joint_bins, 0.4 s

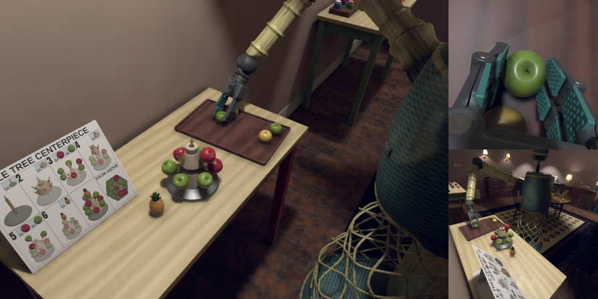R joints 129 47 9 105 10 -20 76, 731 -357 36, 31 55 -78, 88 -48 0, 44. Torso joints 632. Camera 514 808 866, 13 -75 -65, -98 -20 3

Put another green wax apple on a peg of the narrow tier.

151 112 117 136 134 122 141 82 128
